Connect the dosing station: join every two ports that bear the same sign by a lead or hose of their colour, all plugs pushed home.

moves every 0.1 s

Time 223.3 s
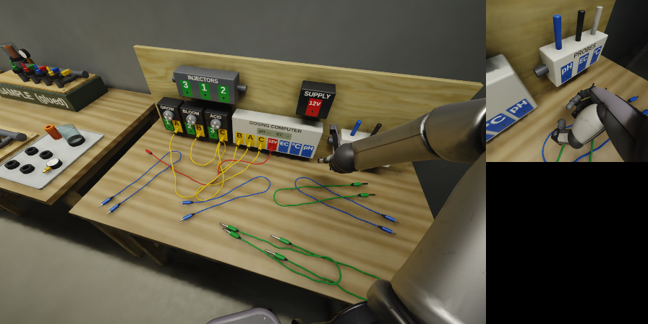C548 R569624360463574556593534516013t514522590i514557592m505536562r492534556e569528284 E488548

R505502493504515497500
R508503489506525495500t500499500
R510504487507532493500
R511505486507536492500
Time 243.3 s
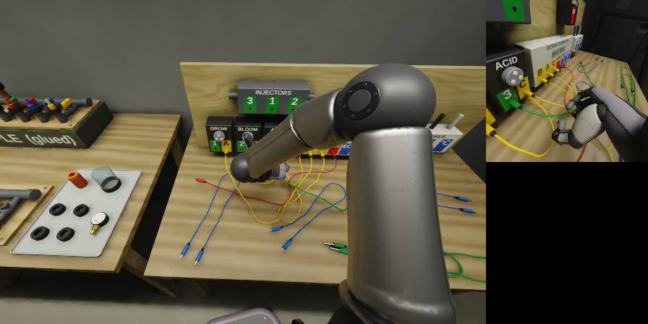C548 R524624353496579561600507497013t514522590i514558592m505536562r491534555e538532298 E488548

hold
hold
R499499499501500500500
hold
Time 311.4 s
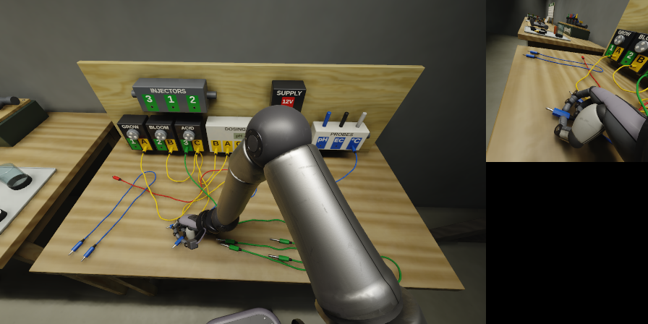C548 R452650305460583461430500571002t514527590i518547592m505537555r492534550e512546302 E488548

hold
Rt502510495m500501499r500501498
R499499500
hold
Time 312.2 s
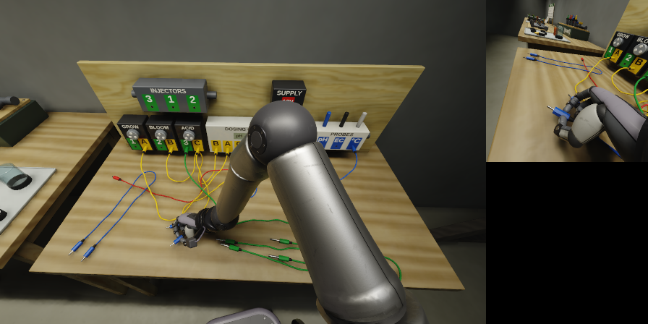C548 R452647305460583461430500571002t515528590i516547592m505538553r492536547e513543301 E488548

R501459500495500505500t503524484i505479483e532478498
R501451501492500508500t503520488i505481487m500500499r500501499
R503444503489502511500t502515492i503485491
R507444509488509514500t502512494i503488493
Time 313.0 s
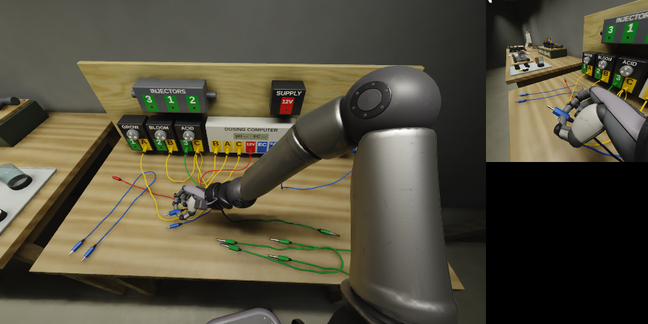C548 R457617312432562460449500586002t515528591i515546593m506538552r492537546e541532298 E488548

R524488532497533509500
R526489533499533507500t502513493i503488492e491486487
R528489534500534506500t502516491i504486490e489486487
R530487535501534505500t502518490i504484488e488485485
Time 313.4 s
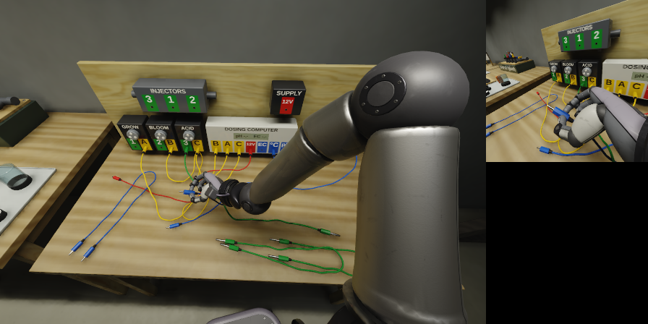C548 R465613324416554488486499599002t515528591i515546593m506538552r492537546e539527294 E488548

R532485536502534504500t502520488i504482486
R536483537502534502500t503522486i505480484
R539482538502535500500t503523484i505479482
R543481538501535497500
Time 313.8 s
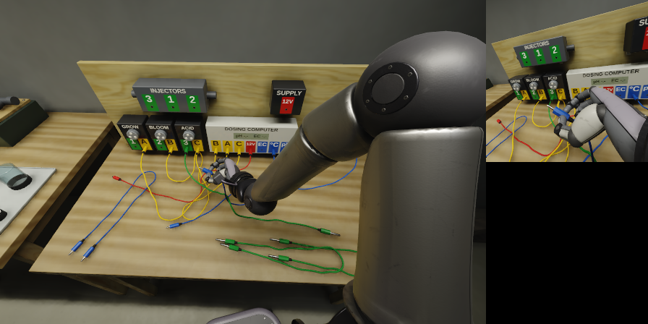C548 R477607338417551523525497597002t515528591i515547593m506538552r492537546e536522288 E488548

R546480538500534495500
R550481536498533493500
R554482534496532491500e473484470
R558486530493530490500e469488471
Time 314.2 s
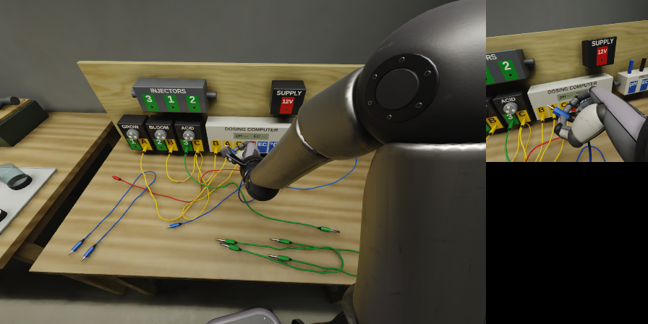C548 R495602352436557551560495580002t515528591i515547593m506538552r492537546e530516280 E488548

R560489526491529491500
R563494520490528492500
R565499515489527493500e472503491
R565505509488526494500e481505500
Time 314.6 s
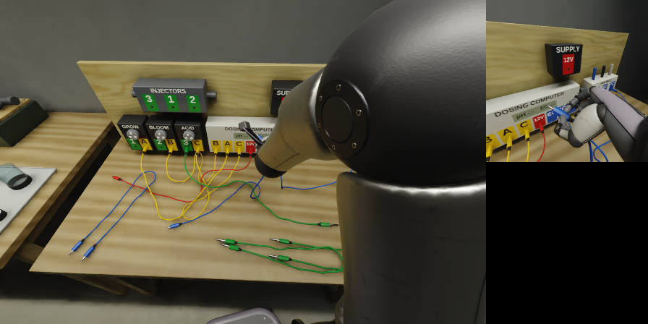C548 R517599360461568562582496557002t515528591i515547593m506538552r492537546e520514273 E488548

R565511504488525496500e496506509
R564517498489524498500e505507516
R564522493490524499500
R563526489492523501500t503521486i505480483
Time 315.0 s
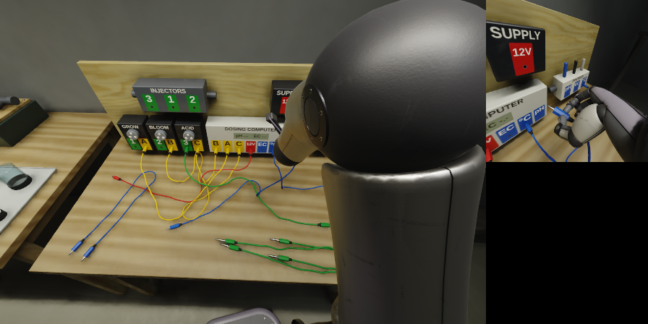C548 R539605360481577561595499532001t515528591i515547593m506538552r492537546e520516277 E488548

R561530486493523502500t502517490i504483487
R559533483495523503500t501514492i503485490
R557535483495523503500t501511494i503488492
R552536489494521504500
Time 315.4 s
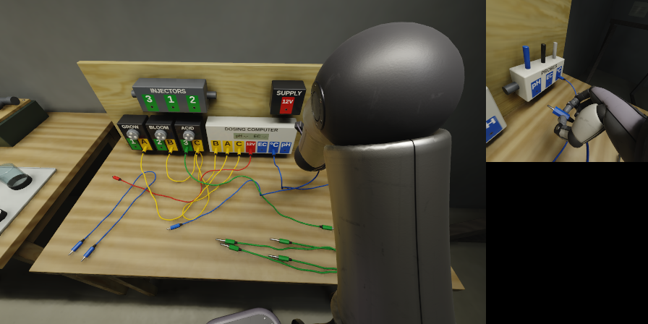C548 R560616356494581558600504505002t515528591i515547593m506538552r492537546e525521286 E488548

R544535500492518503500
R529531515489511503500
R515524525488506502500
R505515521491502501500
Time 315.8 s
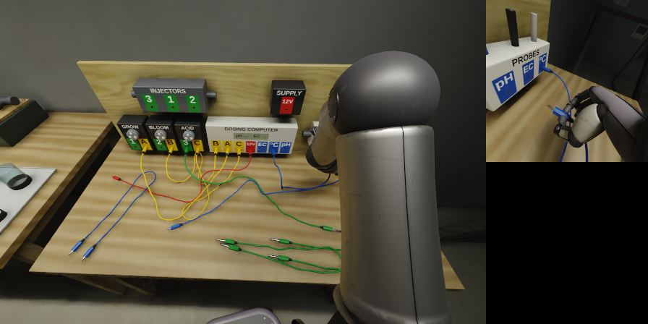C548 R572627358500587549599507489002t515528591i515546593m506538552r492537546e535529295 E488548

Rt501514493i503486490
Rt501515492i503485489
hold
Rt501512494i503488492
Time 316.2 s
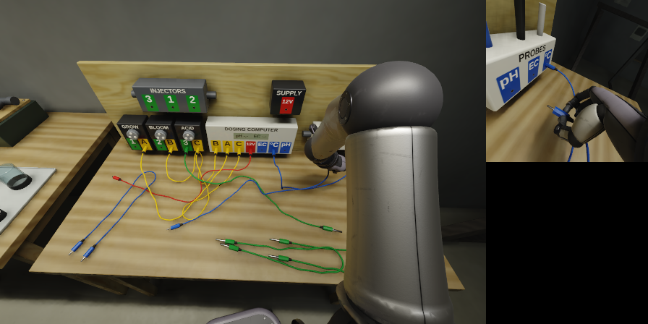C548 R573629361500589546599506488002t515528591i516546593m506538552r492537546e539531298 E488548

Ri502488492
R500499503499499500500
R500500513498497501500
R500501524497496501500
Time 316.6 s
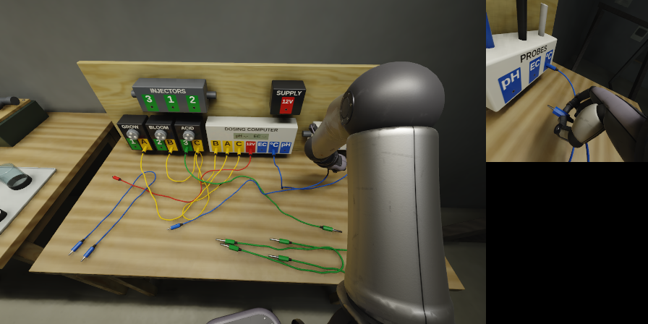C548 R573629363499589545599506489002t515528591i516546593m506538552r492537546e540532298 E488548

R501502530496496501500
R501502531496496500500i503488491
R501501528t501514492i503485489
R500500522t502517491i504484488
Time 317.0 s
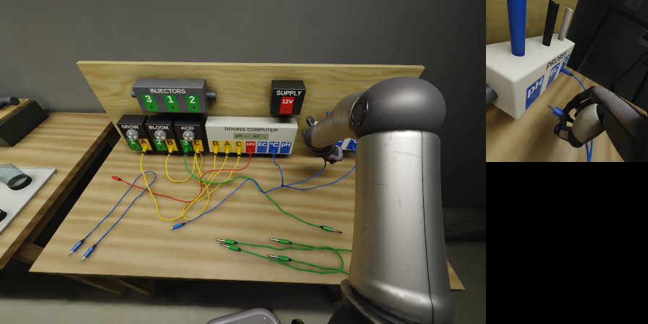C548 R573630373496591541600507493002t515528591i515546592m506538552r492537546e546537301 E488548

R500500513t502519489i504482486
Rt502517491i504484488
Rt501512494i503487491
Ri503488492
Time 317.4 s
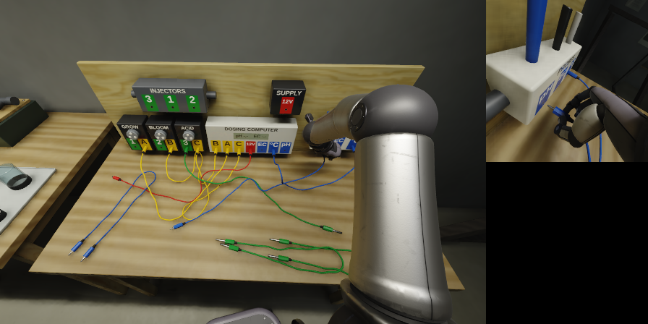C548 R573630376496591540600507494002t515528591i515546592m506538552r492537546e547540303 E488548

hold
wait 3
R498498499
hold
hold
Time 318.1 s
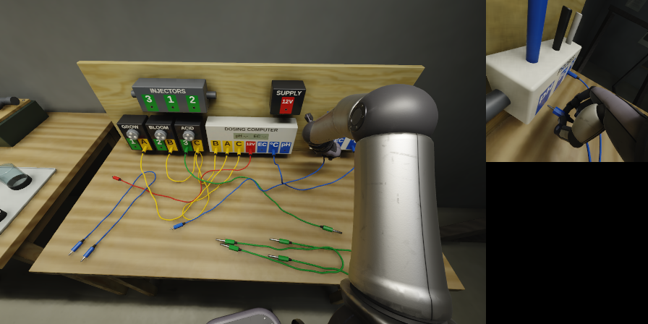C548 R573630376496591541600507494002t515528591i515546592m506538552r492537546e547540303 E488548

hold
R500499502501498500500
R501499504501497500500
R501499505501497500500
R500499505
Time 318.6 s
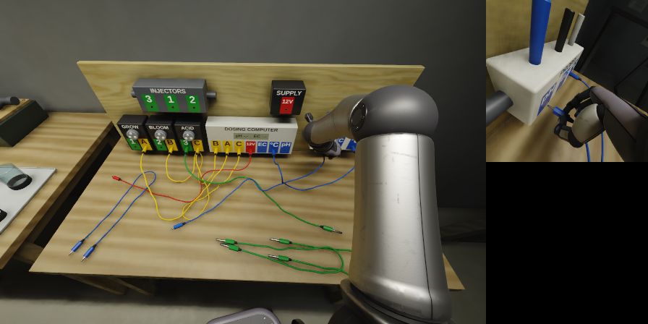C548 R573630377495591541600507496002t515528591i515546592m506538552r492537546e548540303 E488548

R499499505500499500500
R499499504
R500499503
hold
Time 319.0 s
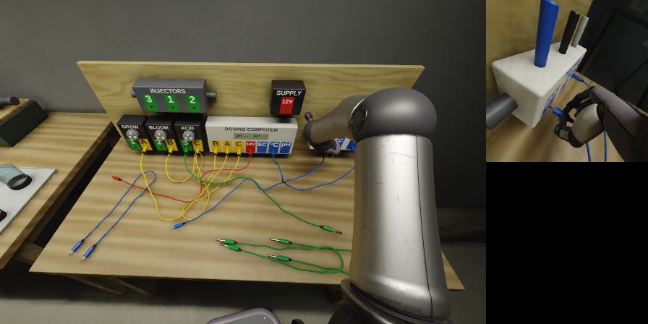C548 R573630379495591541600507497002t515528591i515546592m506538552r492537546e548541303 E488548

hold
R499499500t501514493i503486490
Rt502516492i504484488
Rt502518490i504482486
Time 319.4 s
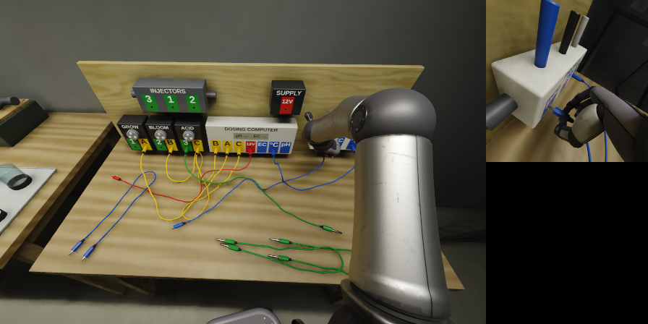C548 R573630379495591541600507497002t515528591i515546592m506538552r492537546e548541304 E488548

R498499501t503521487i505480483
R498499504t503523485i506478481
R497499507
R496499509
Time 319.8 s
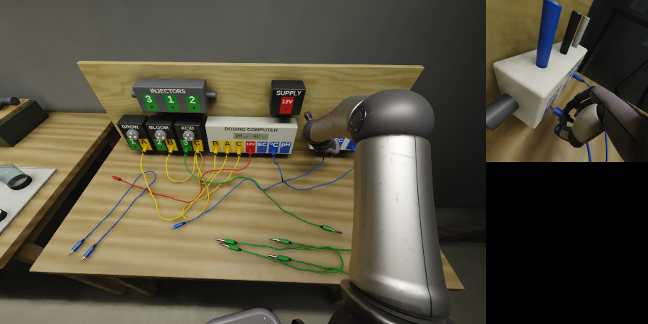C548 R573630380495591541600507497002t514528591i515546593m506538552r492537546e548542304 E488548

R495499510
R494499510
R495498511
R496497513
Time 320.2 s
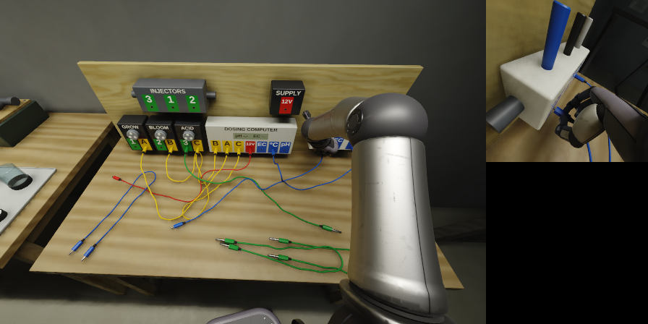C548 R572631382495591541600507496001t513529591i515547593m506538552r492537546e548544306 E488548

R496497513
R497498510
R497499508
R496500508
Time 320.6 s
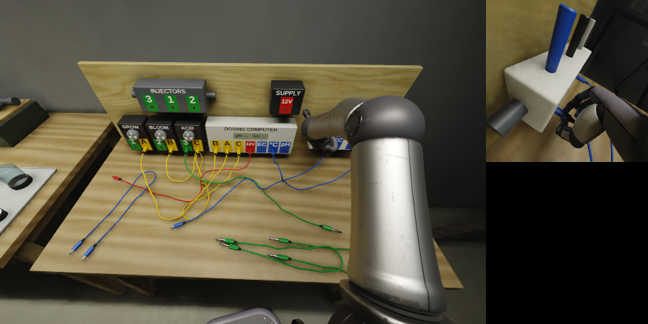C548 R573631384495591541600507496001t512529590i515547593m506538552r492537546e549545307 E488548

R495500508
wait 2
R496500506
R497499503t504517490i504482487
R498499500t501506497i501493496
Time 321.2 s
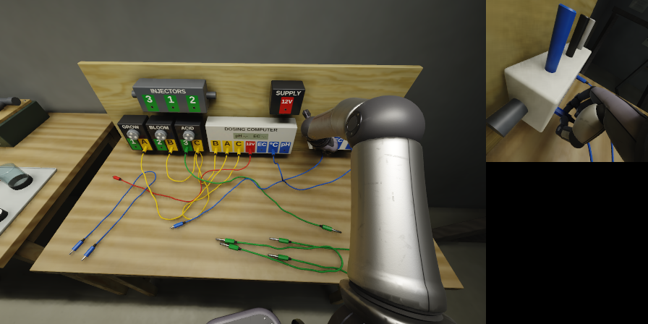C548 R573631383495591541600507496001t513529590i515547593m506538552r492537546e549545306 E488548

R499499498t500499500i500501500
R499499498t500498500i500502500
R499498498t500496500i500503500
R499490493t500495500i500503500
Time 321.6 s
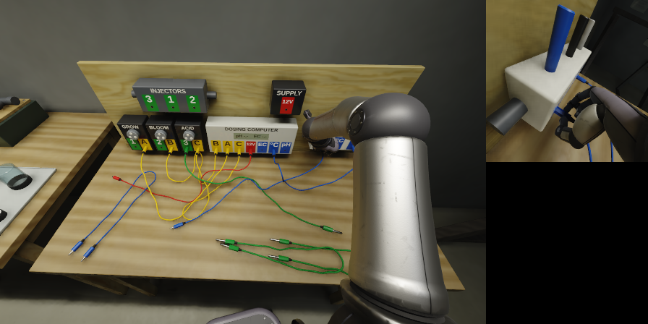C548 R573630382495591541600507497005t513527590i515550593m506538552r492537546e549543305 E488548

R499481485501500500500i499505499m500499503r500499503e497479488
R498477472504500500500t501495500i499508499m500498506r500499504e489467481
R498477459508500500500t501498500i499505499m500498506r500499504e478460475
R498480447512501499500t501499500m500500505r500499505e464459471
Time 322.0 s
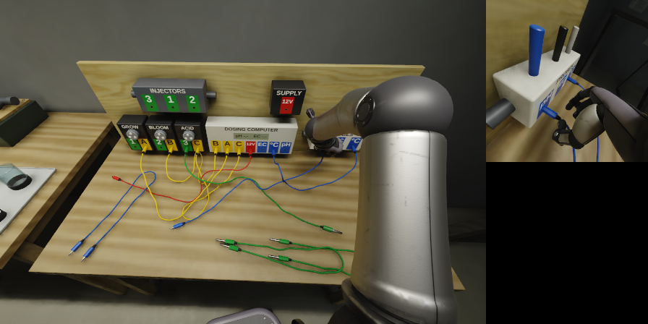C548 R572624375495589545600507498012t513521590i514557592m506536557r492536550e546534299 E488548

R498481440514501499500m500501504r500499504e449463470
R498483439513502500500m500501503r500499504e454470470
R498485443512502501500m500500502e478474470
R499490458509502501500
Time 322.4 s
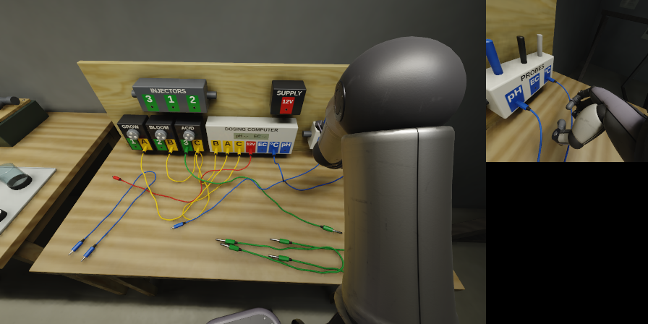C548 R573618356496581558600507497013t514522590i514557592m506536562r492534555e533523289 E488548

R499495477
hold
hold
hold
